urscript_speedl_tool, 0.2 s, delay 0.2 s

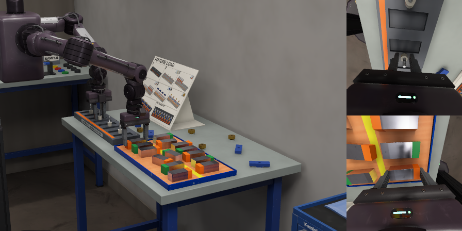R -153 718 2091, 0 100 0, -87 0 -49, 79. L -341 717 2441, 1 100 0, 87 -1 49, 29. Base. Camera 744, 0 28 96, 100 0 0

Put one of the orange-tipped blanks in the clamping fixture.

speedl(in_tool([-0.071, -0.001, -0.153, 0.00, 0.00, 0.00]), a=5) # right
rq_move(95) # right
speedl(in_tool([0.183, 0.003, -0.041, 0.01, -0.02, 0.00]), a=5) # left
rq_move(189) # left
set_base([0.000, 0.000, 0.00])
